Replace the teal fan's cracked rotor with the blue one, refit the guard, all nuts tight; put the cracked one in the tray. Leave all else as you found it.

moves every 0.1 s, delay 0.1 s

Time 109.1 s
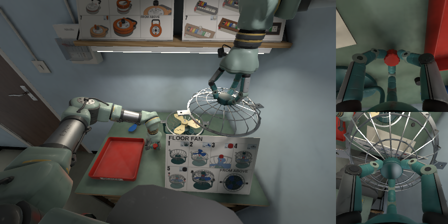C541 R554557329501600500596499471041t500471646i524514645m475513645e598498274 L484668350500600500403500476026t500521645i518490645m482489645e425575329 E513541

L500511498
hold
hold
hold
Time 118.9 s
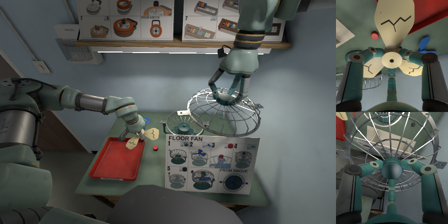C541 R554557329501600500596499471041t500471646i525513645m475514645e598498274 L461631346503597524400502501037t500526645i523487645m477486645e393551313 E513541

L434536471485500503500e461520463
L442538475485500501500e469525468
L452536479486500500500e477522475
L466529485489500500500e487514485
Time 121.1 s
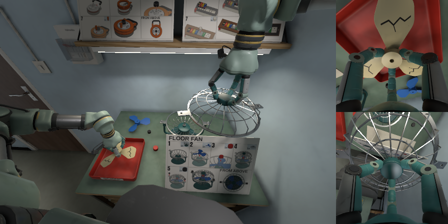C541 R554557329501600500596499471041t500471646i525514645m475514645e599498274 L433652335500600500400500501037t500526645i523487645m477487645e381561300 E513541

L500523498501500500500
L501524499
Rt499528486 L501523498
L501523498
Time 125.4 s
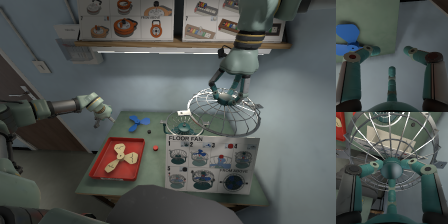C541 R554557329501600500596499471041t500471646i525514645m475514645e599498274 L406635387485587547409506460056t500536647i531482647m469482647e382559301 E513541

B495506479
B493510464
B490514451
B488517441
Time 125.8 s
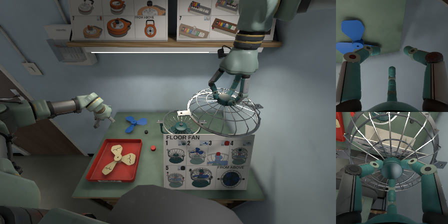C541 R554557329501600500596499471041t500471646i525514645m475514645e598498271 L405635386485587547408506460056t500536647i531482647m469482647e381559302 E513541

B486520433
L500498499 B486521428
B486521427
B486520431
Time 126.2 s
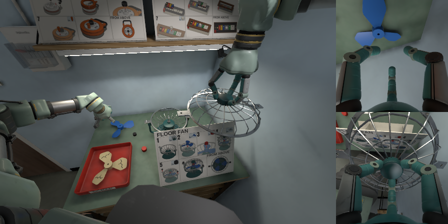C541 R554557329501600500596499471041t500471646i525514645m475514645e599498271 L405635387485587547408506460056t500536647i531482647m469482647e382559304 E513541

B487518438
B489515447
B492511458
B494507472
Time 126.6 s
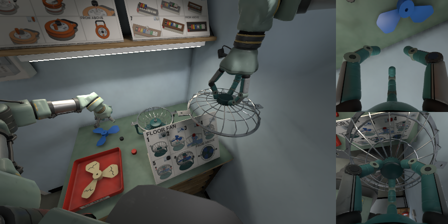C541 R554557329501600500596499471041t500471646i525514645m475514645e600498273 L406635387485587547409506460056t500536647i531482647m469482647e383559303 E513541

B497504488
hold
hold
hold
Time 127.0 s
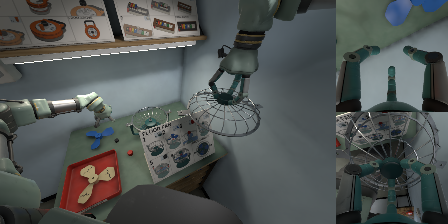C541 R554557329501600500596499471041t500471646i525514645m475514645e599498274 L406635387485587547409505460056t500536647i531482647m469482647e382559301 E513541

hold
hold
L495498496496499498500
L488499493492497496500
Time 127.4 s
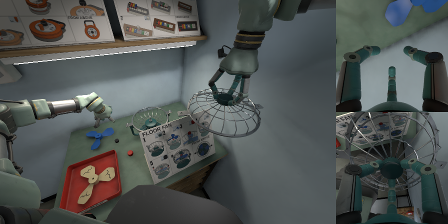C541 R554557329501600500596499471041t500471646i525514645m475514645e599498274 L406635386485587547408506460056t500536647i531482647m469482647e381559301 E513541

L475503488487495494500
R501499499 L463508483484494492500
L452520478482494491500
L447531475481493491500
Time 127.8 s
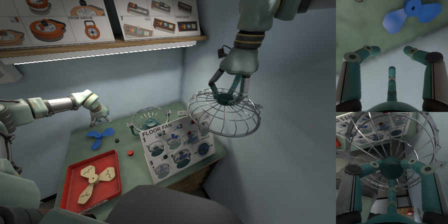C541 R554557329501600500596499471041t500471646i525514645m475514645e599498274 L397637383488593534411505455056t500536647i531482647m469482647e380559299 E513541

L452540477480493491500
Rt499528486i468482481m533479478 L463543482480493492500
L476536489482494493500
L488527494485495494500
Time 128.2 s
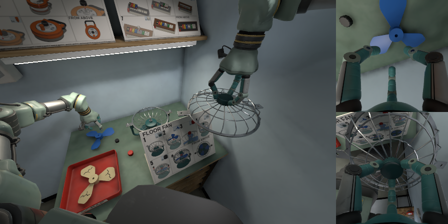C541 R554557329501600500596499471041t500471646i525514645m475514645e599498274 L383650376496599511415503447056t500536647i531482647m469482647e385565305 E513541

L495515497490496496500
L499506497
hold
hold
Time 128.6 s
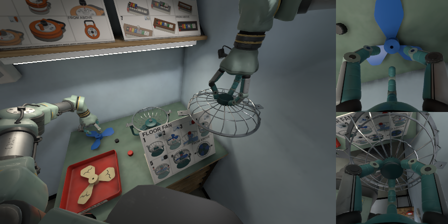C541 R554557329501600500596499471041t500471646i524514645m475514645e599498273 L380656375500600500417500444056t500536647i531482647m469482647e390569309 E513541

hold
hold
hold
hold
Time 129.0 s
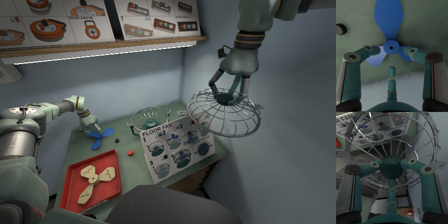C541 R554557329501600500596499471041t500471646i524514645m475514645e599498274 L380656375500600500418500443056t500536647i531482647m469482647e391569310 E513541

L502498498
L502497498
hold
hold
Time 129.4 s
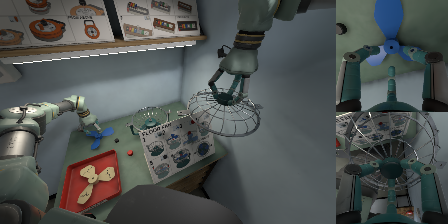C541 R554557329501600500596499471041t500471646i524514645m475514645e599498274 L380656375500600500418500443056t500536647i531482647m469482647e391569310 E513541

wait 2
L502502496
L503507495
L503515494
L502520495
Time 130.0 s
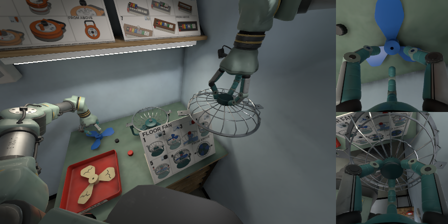C541 R554557329501600500596499471041t500471646i524514645m475514645e599498274 L381657374500600500418500443056t500536647i531482647m469482647e391570309 E513541

L501522496
L501521497500501501500
L501518498
L502514497t500495500i496503500m504502500
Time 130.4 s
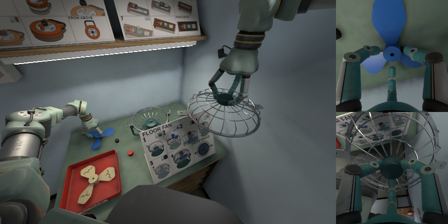C541 R554557329501600500596499471041t500471646i524514645m475514645e599498274 L381665374500600500417500444056t500536647i531482647m469482647e393575311 E513541

L501509497t500494500m505503500
Lt500494500i495503500
Rt499528486i469481481m533480478 Lt500495500i495503500m505503500
L501499498t500495498i494504498m506503498
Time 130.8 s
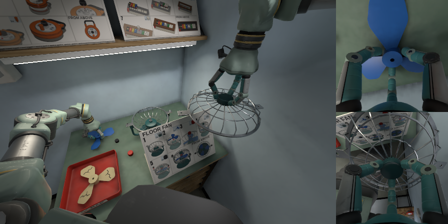C541 R554557329501600500596499471041t500471646i524514645m475514645e599498274 L381668373500600500417500444045t500530647i527485647m473485647e394577311 E513541

Lt500483493i479512490m521512490
Lt500477490i473515485m528516485
Lt500478490i474515485m527516485
Lt500477489i473516484m528516483
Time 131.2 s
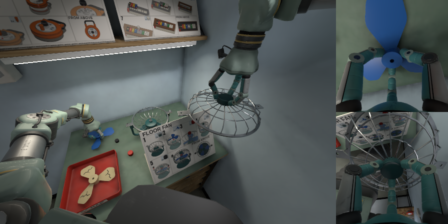C541 R554557329501600500596499471041t500471646i525514645m475514645e599498274 L381668374500600500417500444037t500526646i522487645m476487646e394577311 E513541

Lt500479491i475515486m527515485
Lt500480491i476515486m526515486
L501497497i476514487
L501496497t500481492i477514488m525514487
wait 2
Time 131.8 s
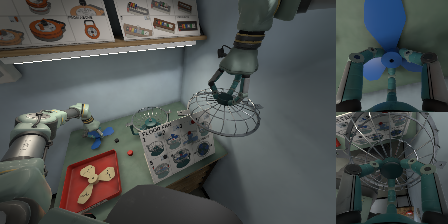C541 R554557329501600500596499471041t500471646i525514645m475514645e599498274 L381668373500600500417500444037t500526646i522487645m476486646e394577311 E513541

hold
L501492498t500482492i478514488m524514487
L501484498
L502471497502500500500
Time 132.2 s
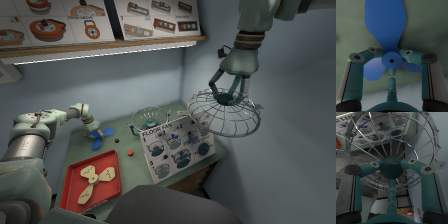C541 R554557329501600500596499471041t500471646i525514645m475514645e599498274 L381667373500600500417500444037t500526646i523487645m476486646e393576311 E513541

L503459497504500501500
L506442497507500503500
L511429498510500506500
Re497501503 L519421499513500507500e473457471
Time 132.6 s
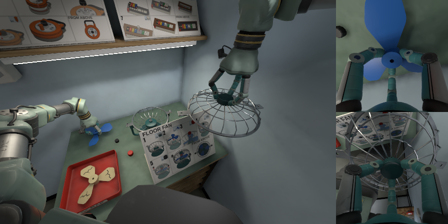C541 R554557329501600500596499471041t500471646i525514645m475514645e599498274 L382652373497600506417501444037t500526646i523487645m476486646e385565304 E513541

L528420500514500507500
L539424502515500506500
L550430503514500504500
L561441506512500502500
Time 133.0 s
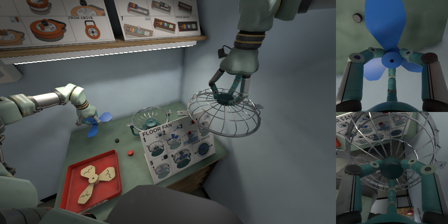C541 R554557329501600500596499471041t500471646i525514645m475514645e599498274 L392628375490597522417504444037t500526646i523487645m476486646e378554296 E513541

L570451508509500500500
L577464509506501497500
L582474510504501496500e528483532
L585484510501501495500
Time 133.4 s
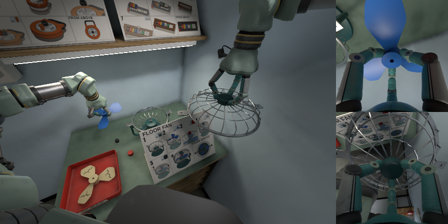C541 R554557329501600500596499471041t500471646i525514645m475514645e599498274 L415615378492595530417510445037t500526646i523487645m476486646e382549301 E513541

L586491510499501494500
L586498510494501494500
L586503511490501494500
L586507511487501495500
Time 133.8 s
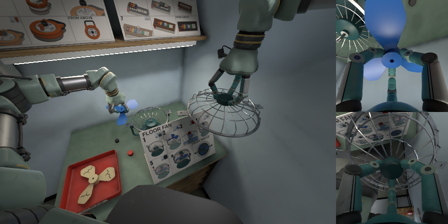C541 R554557329501600500596499471041t500471646i525514645m475514645e599498274 L442614382497597526417512445037t500526646i523487645m476486646e396546315 E513541

L585510511485500496500
L579512510485500498500
L571512509485500499500
L555510506487500500500
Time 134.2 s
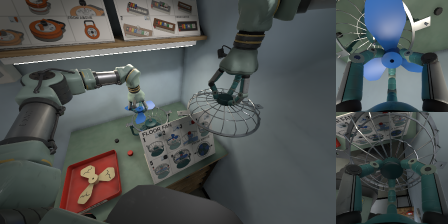C541 R554557329501600500596499471041t500471646i525514645m475514645e598498274 L467618385500600509417505444037t500526646i523487645m476486646e419548328 E513541

L538507503490500500500
L522503501
hold
hold
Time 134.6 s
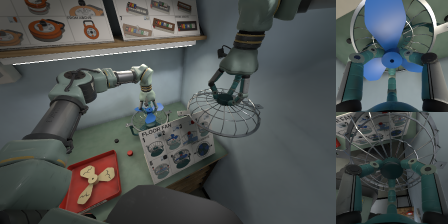C541 R554557329501600500596499471041t500471646i525514645m475514645e598498273 L476620386500600500417500444037t500526646i523487645m476486646e431550332 E513541

hold
L500499498
hold
L500499498
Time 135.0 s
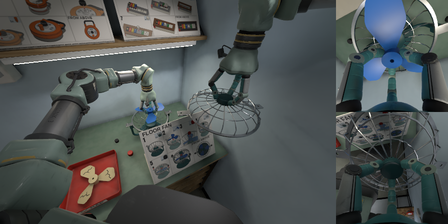C541 R554557329501600500596499471041t500471646i525514645m475514645e598498274 L477620386500600500417500444037t500526646i523487645m476486646e432550332 E513541

L497502498
L494505498
L494509498
L496511498
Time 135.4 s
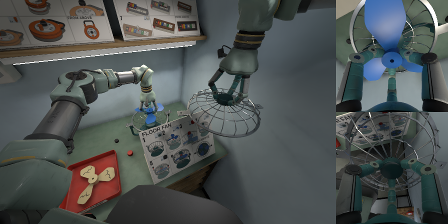C541 R554557329501600500596499471041t500471646i525514645m475514645e598498274 L475622386500600500417500444037t500526646i523487645m476486646e431551332 E513541

L498511498
L499510499
L500509499
L500508498
